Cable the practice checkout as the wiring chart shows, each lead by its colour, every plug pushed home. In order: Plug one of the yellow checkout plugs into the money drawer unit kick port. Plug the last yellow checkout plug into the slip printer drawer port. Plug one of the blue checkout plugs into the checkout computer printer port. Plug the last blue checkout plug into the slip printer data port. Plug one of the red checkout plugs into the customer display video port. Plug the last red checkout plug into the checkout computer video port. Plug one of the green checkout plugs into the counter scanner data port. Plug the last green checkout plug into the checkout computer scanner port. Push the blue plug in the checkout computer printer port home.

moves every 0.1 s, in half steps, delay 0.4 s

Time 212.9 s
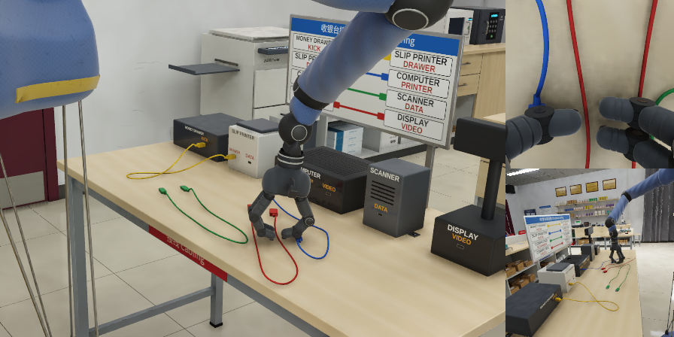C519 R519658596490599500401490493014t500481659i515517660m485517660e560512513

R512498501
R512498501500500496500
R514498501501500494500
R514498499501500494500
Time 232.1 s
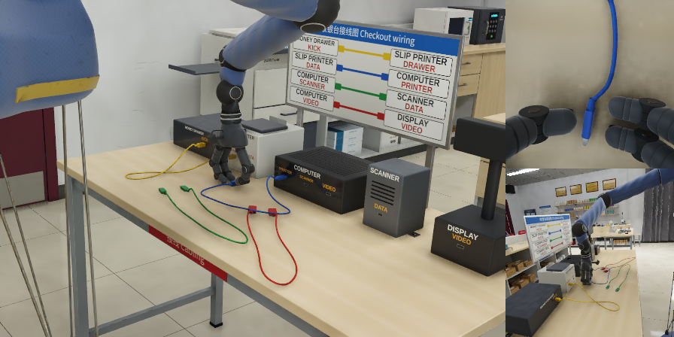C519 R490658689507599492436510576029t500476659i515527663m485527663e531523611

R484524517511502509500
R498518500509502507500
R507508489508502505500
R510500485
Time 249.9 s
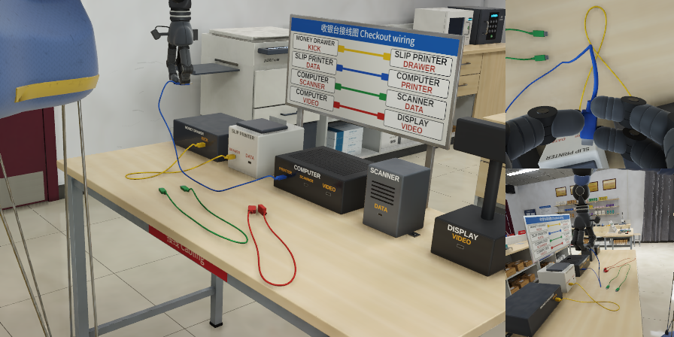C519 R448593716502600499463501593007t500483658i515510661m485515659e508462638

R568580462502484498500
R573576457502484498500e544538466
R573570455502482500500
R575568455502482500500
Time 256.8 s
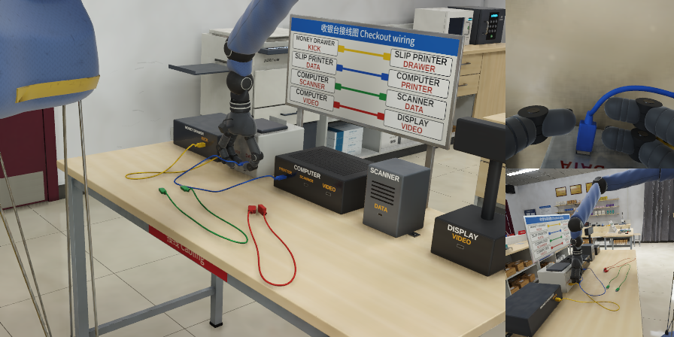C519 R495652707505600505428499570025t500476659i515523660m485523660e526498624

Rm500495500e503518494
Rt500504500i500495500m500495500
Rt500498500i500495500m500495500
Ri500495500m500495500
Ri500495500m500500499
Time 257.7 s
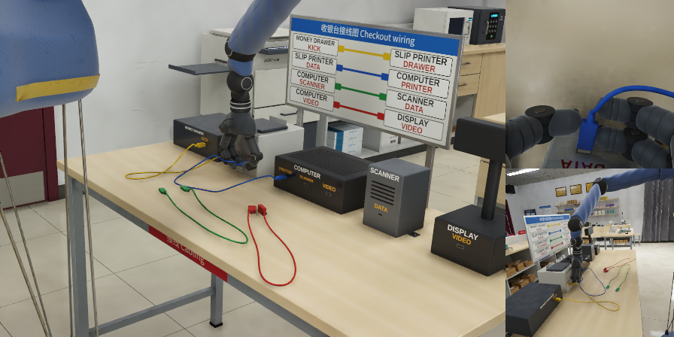C519 R495652707504600506428499570013t500480659i515514660m485515661e526500623

Rt500508497i500497498m500495499
Rt500510496i500496497m500494498
Rt500509496i500494497m500494498
Rt500509495i500493496m500493497
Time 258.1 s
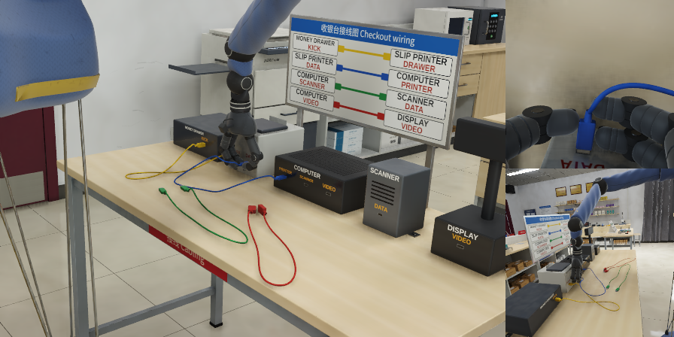C519 R495652707505600506428499570012t500479659i515510660m485516660e526500623

Rt500509495
hold
hold
R498496502
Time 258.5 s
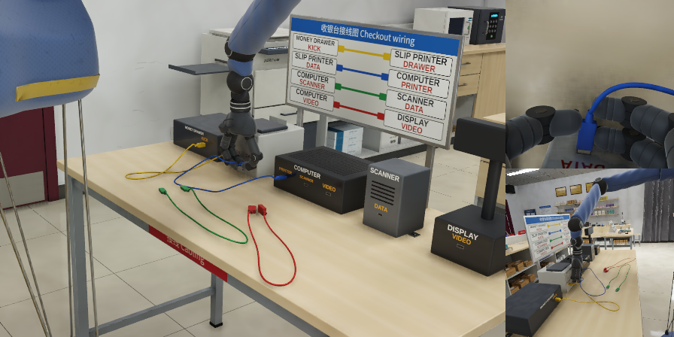C519 R495652707505600506428499570008t500482659i515510660m485514659e526500623

R502496504
R504494504
R505494507t500510495i500492496m500493497
R507496509t500512494i500491495m500492496
R509496509t500513493i500490495m500491496
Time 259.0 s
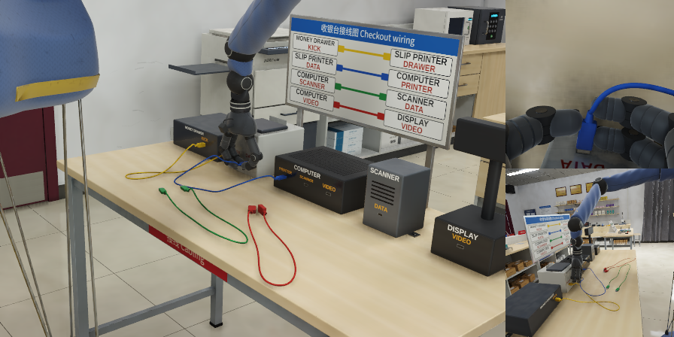C519 R495652707504600506428499570008t500482659i515510660m485514659e526500623

R511496509
R511496511
R509496509
R509494509
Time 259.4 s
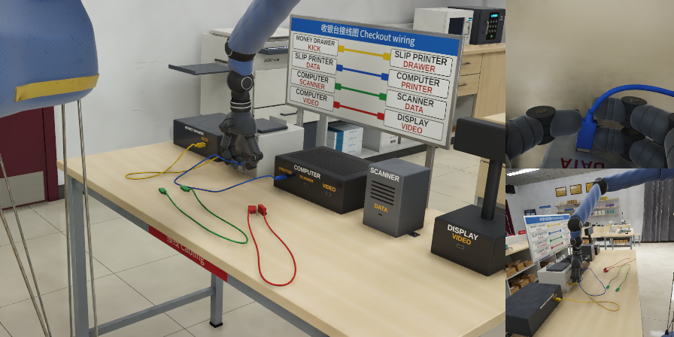C519 R495652708504600506428499570008t500482659i515510660m485514659e526500623

hold
R509496509
hold
hold
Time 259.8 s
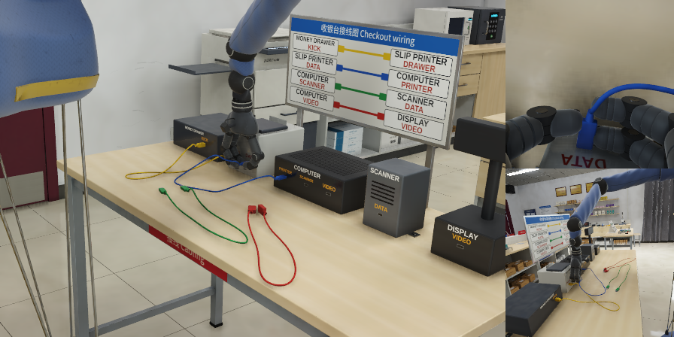C519 R496652708504600506428499570007t500482659i515510660m485514660e526500623

R507496507
R504494504
R502494502
R500496502
R496496500
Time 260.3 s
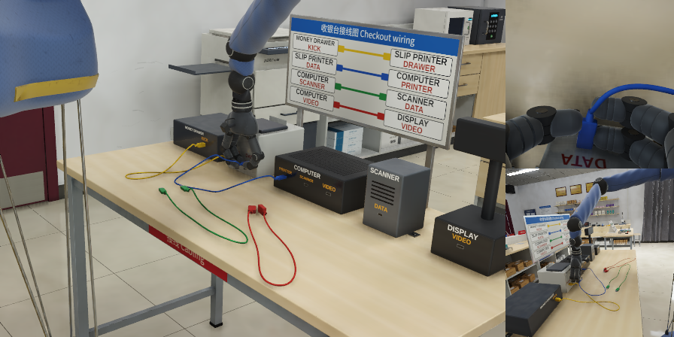C519 R496652708505600506428499570007t500482659i515510660m485514660e526500623

R494496497
hold
hold
R496496500t500511494i500492496m500492496
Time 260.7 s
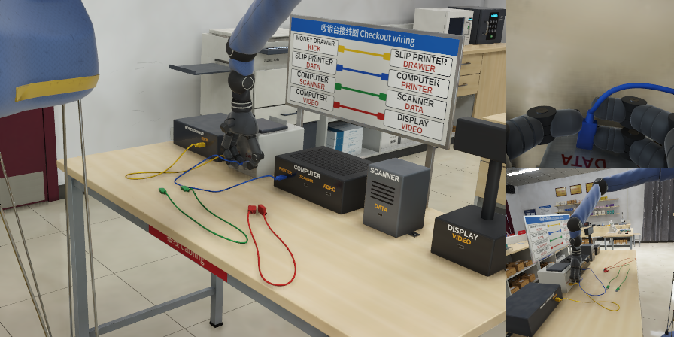C519 R496652708505600506429499570007t500482659i515510660m485514660e526500623

R498496500t500502497i500502498m500500498
Rt500493500i500512500m500510500
R498492500t500489501i500515500m500512500
R498474500t500489502i500515501m500513501
R494454497t500494500i500508500m500507500
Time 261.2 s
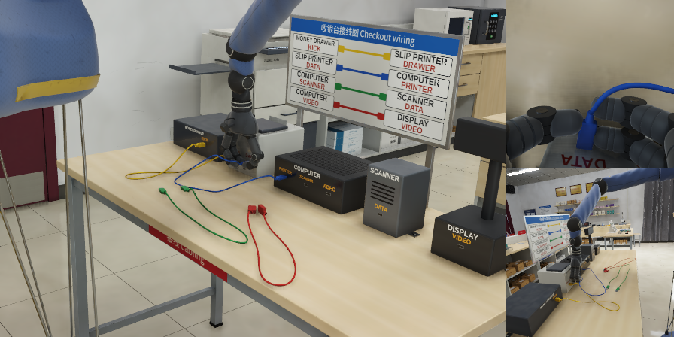C519 R496652708504600506428499570008t500482659i515510660m485514660e526500623

R483436488496500502500t500499499i500503500m500502500
R472428479493500505500e509458495
R465440472493500507500e509466495
R467456473493500505500e507480495
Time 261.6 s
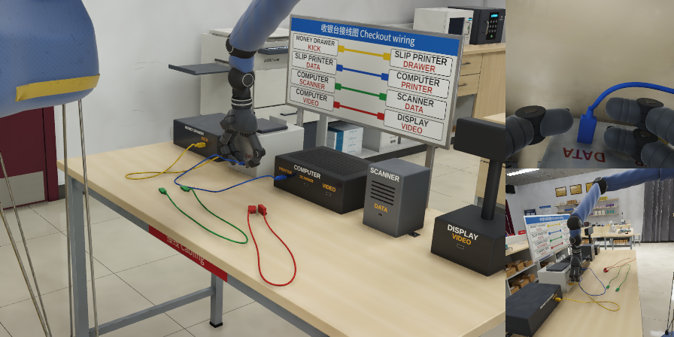C519 R496649708505600506428499570032t500472660i515525660m485526660e527499622

R478478482e500490502
R490490495e498498502
hold
hold
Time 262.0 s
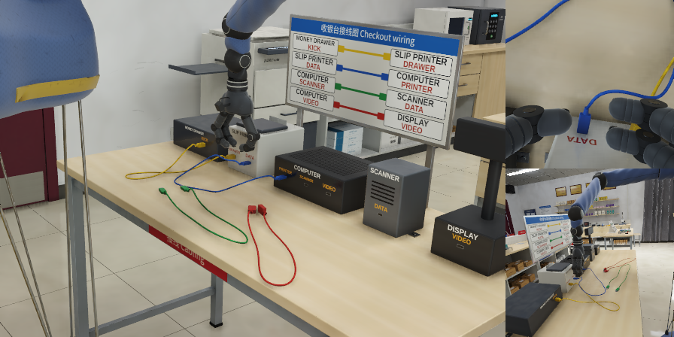C519 R490636703501600502428499570033t500472658i515527660m485527660e530490620

R481496472
R467496445498498500500
R469498427500488500500e523494474
R477498423500476500500
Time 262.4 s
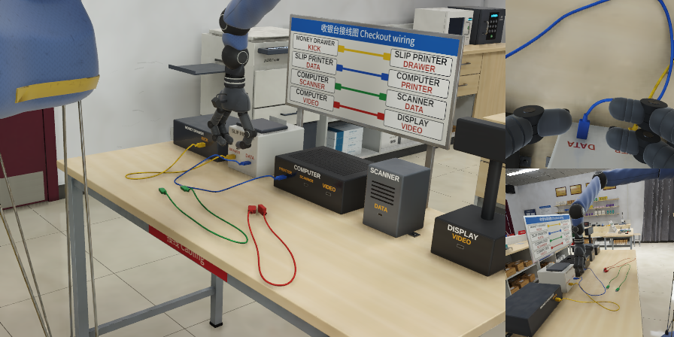C519 R488634702500600501428500570032t500472658i515527660m485527660e530488620

R493498425500468502500
R511500429498466502500
R527498432498464500500
R536498437498464500500e538496443
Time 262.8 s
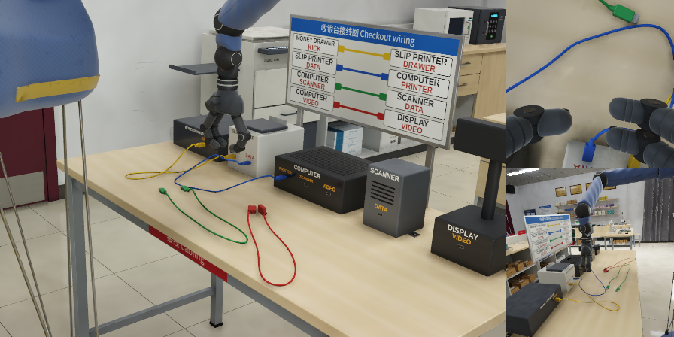C519 R484634690501600501424500565032t500472658i515527660m485527660e533487616

R544498442498464500500
R547498446498464500500
R545500448500464500500e541528426
R546508444498464500500e544542420
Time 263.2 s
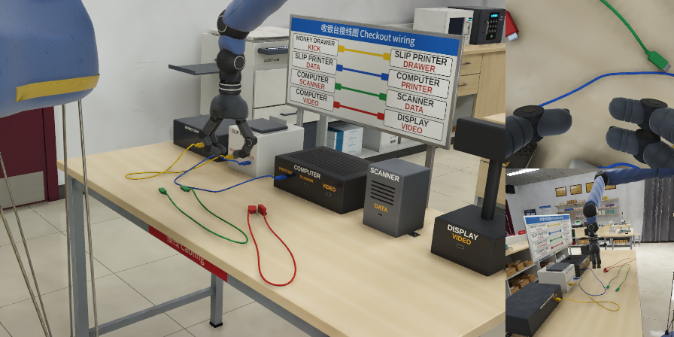C519 R487634675500600501410500544032t500472658i515527660m485527660e539484607

R544516442498464500500e532522435
R539518446500464500500
R532528445500464500500
R527536446500464498500
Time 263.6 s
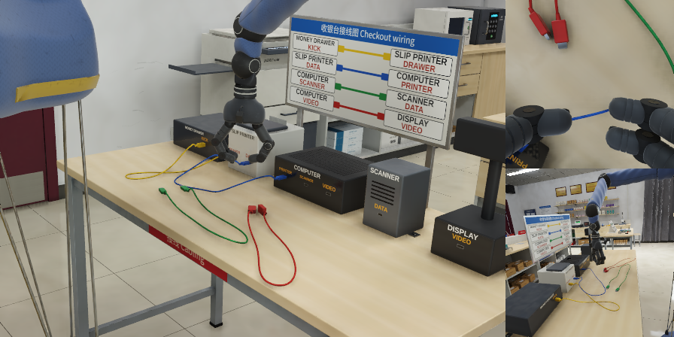C519 R497635663500600500402500518032t500472658i515527660m485527660e548484593

R521540452500466498500e520562438
R514536461500472500500e519578433
R509524473498484500500e510552459
hold
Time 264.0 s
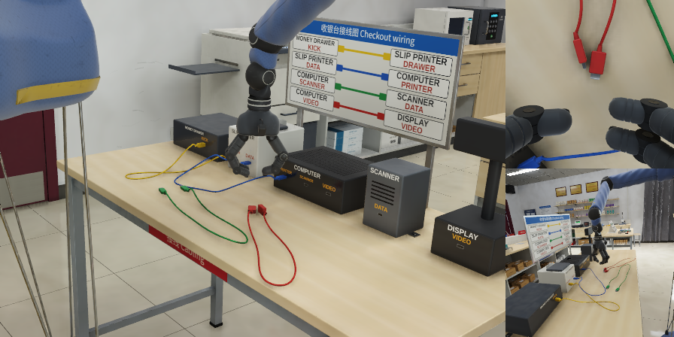C519 R506640652500600500400500491032t500472658i515527660m485527660e553487581

R496498502
hold
hold
hold
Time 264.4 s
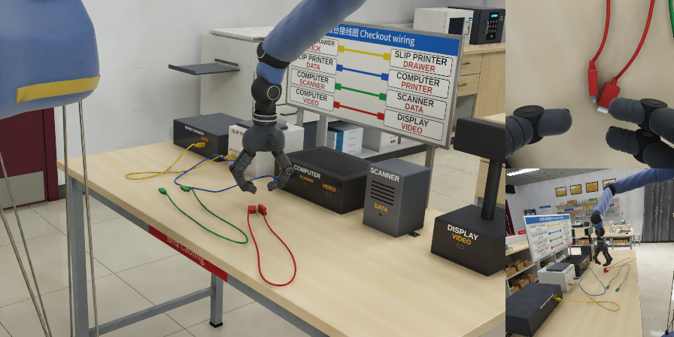C519 R509647644500600499403499474032t500472658i515527660m485527660e556498570

R508510483502494500500
R513524467502486500500
R514532461502484500500
R511530469502486500500
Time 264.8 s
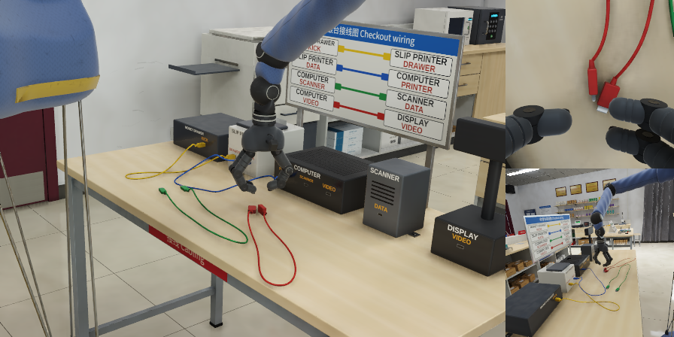C519 R509647645500600499403500475032t500472658i515527660m485527660e556499570

R506528482502490500500
R503524492
R506514501
R510504505
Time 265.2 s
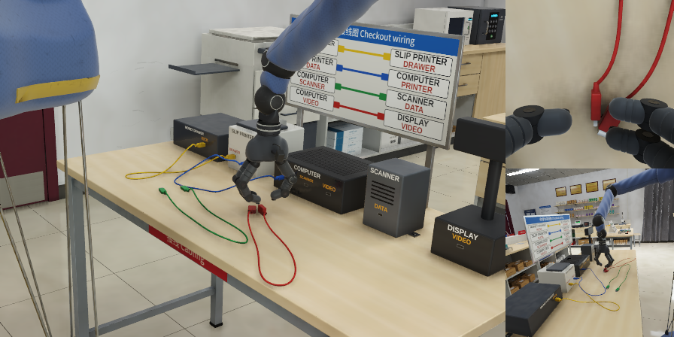C519 R512652638500600500406500466032t500472658i515527660m485527660e558501565

R513498507
R514498505
R508500503
R502502502
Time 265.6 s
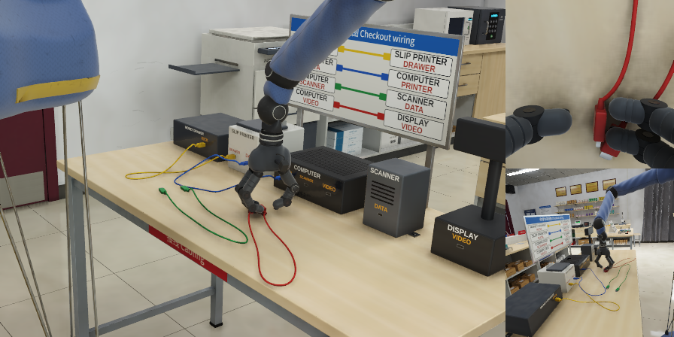C519 R513657637499600501407500463032t500472658i515527660m485527660e558504563

R500504502
R500504500e497502508
R498502500
hold
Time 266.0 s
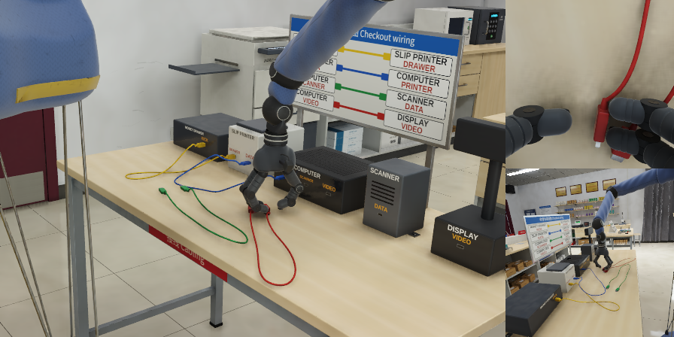C519 R516658638499600501407500463032t500472658i515527660m485527660e558504563

hold
R500496500500512498500
R504494500500526498500m500501501
R506494501500532500500
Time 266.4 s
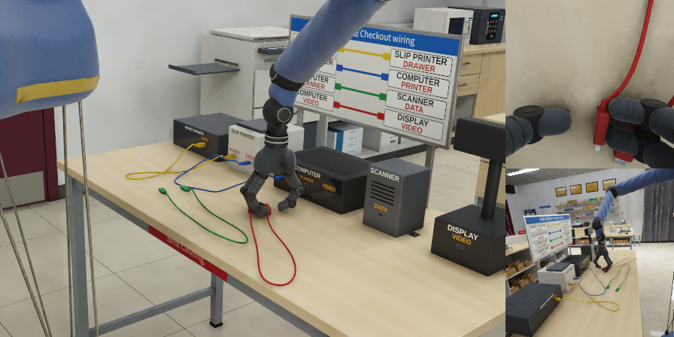C519 R516659638499600501407500463032t500472658i515527660m485526659e558504564

R508496499500534500500
R508498499500534500500
R506498499500534500500
R504498498498532500500e501508494
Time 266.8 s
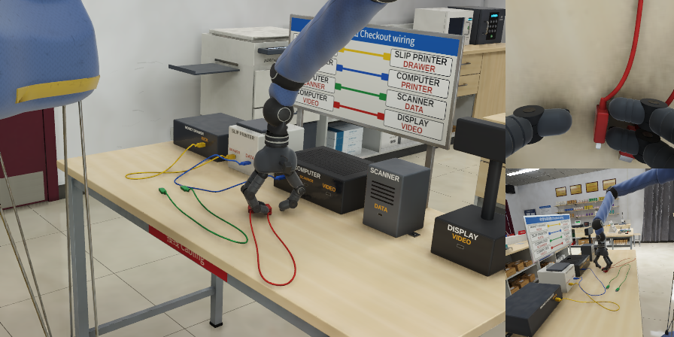C519 R517658639500600501403500474032t500472658i515527660m485527660e558504563

R504496498498532500500
R506496499500532498500
R504494496500530498500
R500482498500518500500
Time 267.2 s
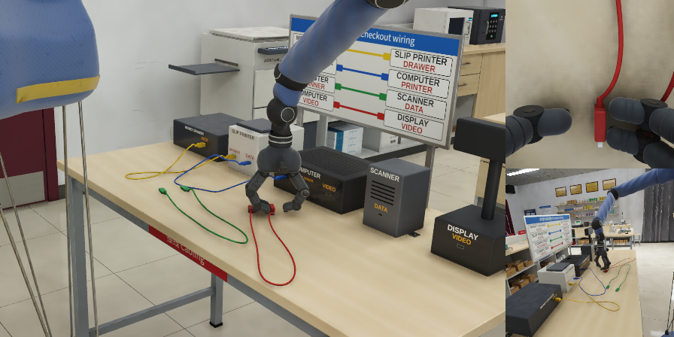C519 R519658638500600501400500499033t500472658i515527660m485527660e558507560

R494470501
R479466506500498500500e501480506
R463470510500496500500
R454480514500496500500
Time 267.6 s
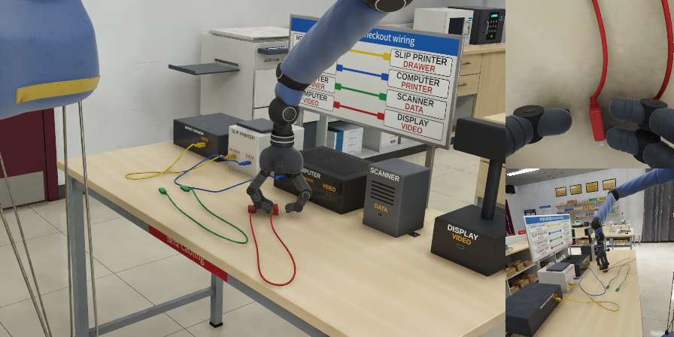C519 R521658638500600500402500521033t500472658i515527660m485527660e558508558

R459492512500496500500
R475498506
R490498501
hold
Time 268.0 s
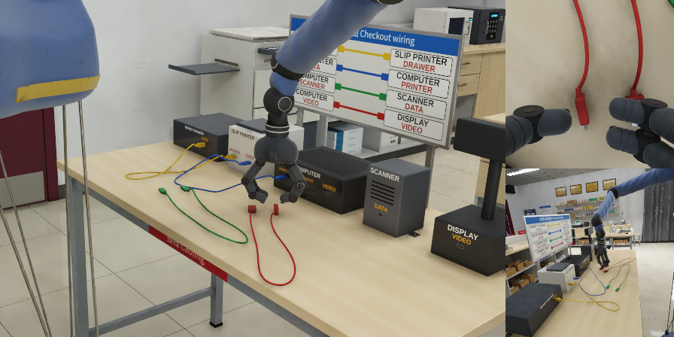C519 R516652639500600501402500521033t500472658i515527660m485527660e559505559

hold
R480500498499494506500
R464502496501488512500
R454506494502482516500
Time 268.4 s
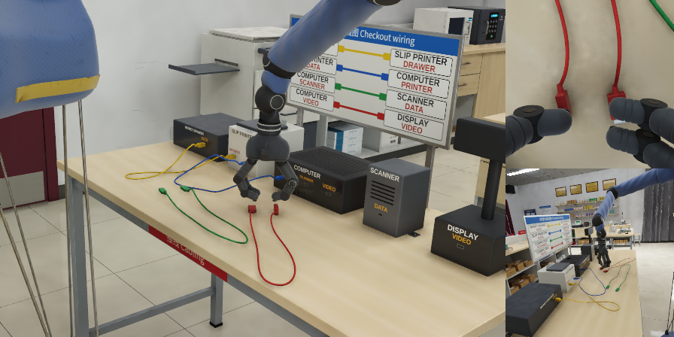C519 R512651641500600501402500519033t500472658i515527660m485527660e558506562

R458510494502482518500
R470518495500484516500
R488522499501490514500
R502514500501494508500
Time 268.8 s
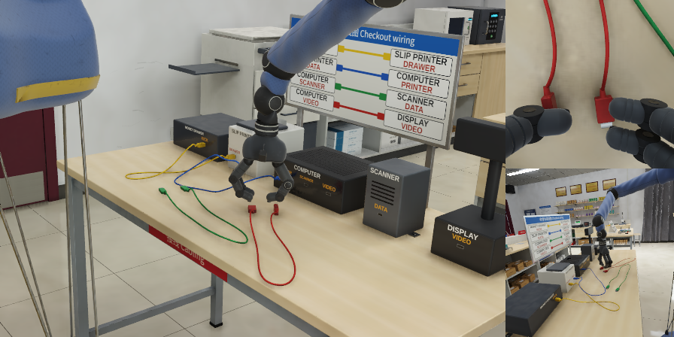C519 R507652640494600501401494513033t500472658i515527660m485527660e558506561

R514504499e503496492
R516496500500500502500
R518496500500500504500
R520496500
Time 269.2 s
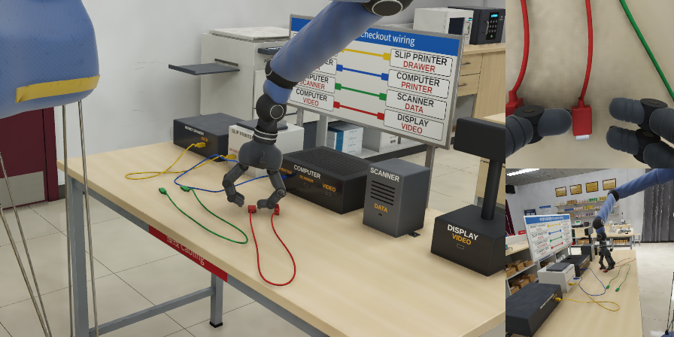C519 R502656639483599500401483503032t500472658i515527660m485527660e558510559

R520498498
R518498498
R518498498
R518496500
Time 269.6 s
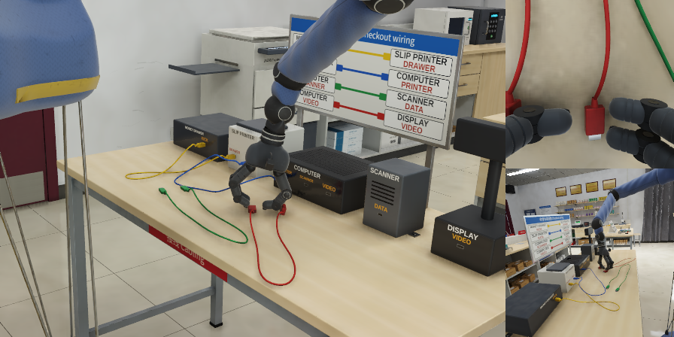C519 R506656639481598500402481503032t500472658i515527660m485527660e558509558

R518498500
R518498500500500498500
R518498498499500494500
R516502500499500488500
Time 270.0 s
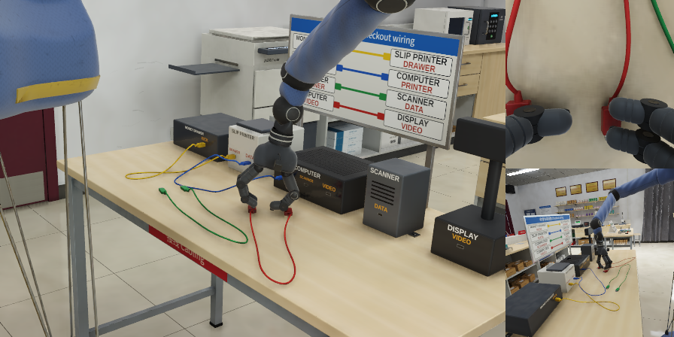C519 R511656639481598500402481503032t500472658i515527660m485527660e559509556

R512502501500500484500
R510504501500500480500
R508504501500500478500
R506504499500500484500t500498501
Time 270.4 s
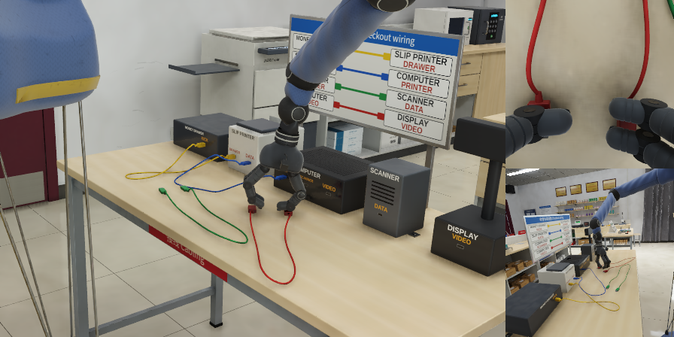C519 R515657639484599500401484503032t500472658i515527660m485527660e559508555

Rt500498502
Rt500497502
hold
Rt500497502
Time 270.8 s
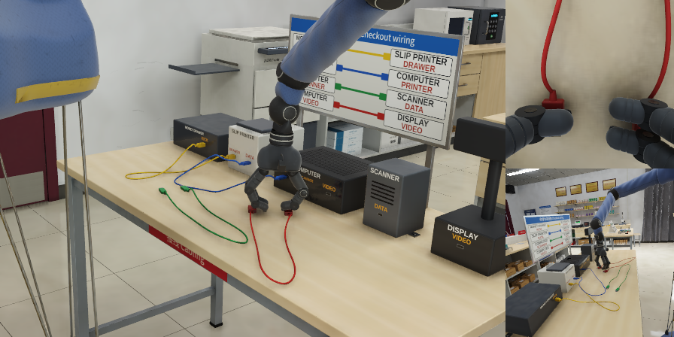C519 R518658639497600500400497503031t500473657i515527660m485527660e558507559

R501494494500496500500t500497503
R505490490500492498500
R517490492500494498500
R528494497t500500499e503488494
R532498501t500501499e503492492
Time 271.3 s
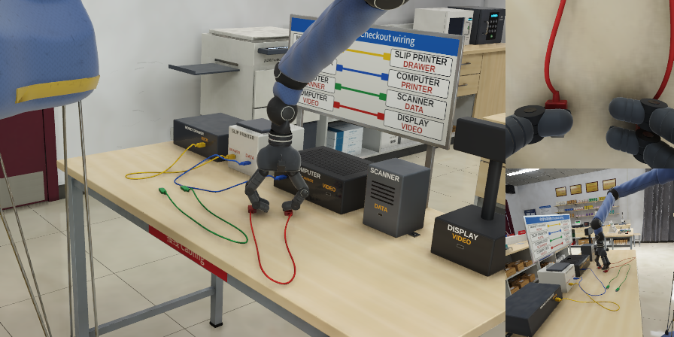C519 R519658639499600500400499503032t500473658i515527660m485527660e558507560

R526500501
R516508500t500501499
R506514501
R500516500
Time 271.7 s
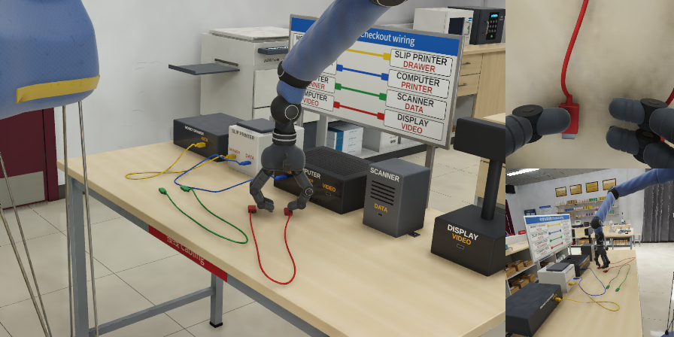C519 R523657637500600500400500499034t500470660i515527660m485527660e559505558

R498514500
hold
hold
R498502500t500504500i500496500m500496500
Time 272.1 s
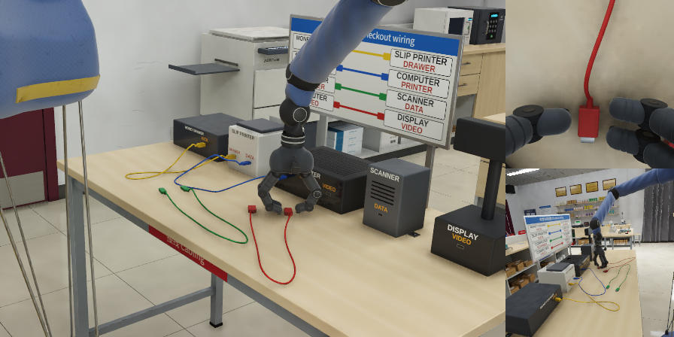C519 R527659638500600500400500499033t500472659i515527660m485527660e559506558

hold
Ri500496501m500495501
Rt500503501i500496501m500496501
Ri500496501m500496501
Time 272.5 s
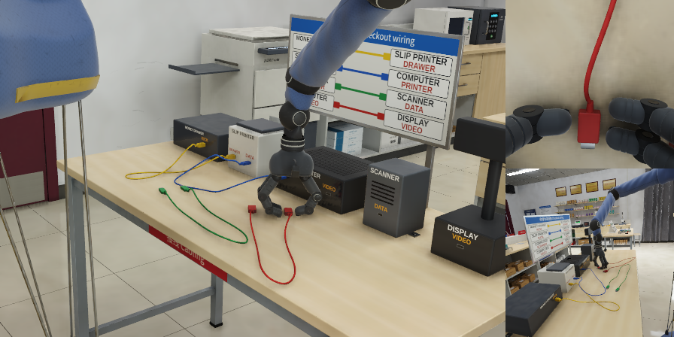C519 R527660637500600500400500499032t500472658i515526660m485526660e559507558

Rt500503500i500495500m500495500
Rt500503500i500495500m500495500
Rt500504500i500495500m500495500
Rt500499501i500496501m500501501
